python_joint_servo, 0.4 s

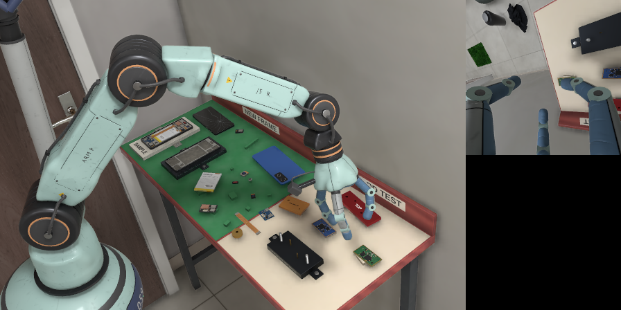R joints -2 30 86 -25 51 -55, 577 -60 177, 14 -32 -94, 32 91 -26, 71, tips 0 -49 146, 35 20 147, -35 20 147. Torso joints 281. Base. Camera 400 -815 959, -3 81 -59, 98 -9 -18
arm.servo_j([-0.037, 0.532, 1.507, -0.438, 0.887, -0.965])
arm.gripper.move(0.071)
arm.move_thumb(0.000, -0.049, 0.146)
arm.move_index(0.035, 0.020, 0.147)
arm.move_middle(-0.035, 0.020, 0.147)
torso.move(0.281)
base.move(0.000, 0.000, 0.000)

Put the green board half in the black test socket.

arm.servo_j([0.035, 0.784, 1.268, -0.052, 0.945, -1.505])
arm.gripper.move(0.036)
arm.move_thumb(0.000, -0.029, 0.144)
arm.move_index(0.014, 0.008, 0.140)
arm.move_middle(-0.013, 0.008, 0.140)
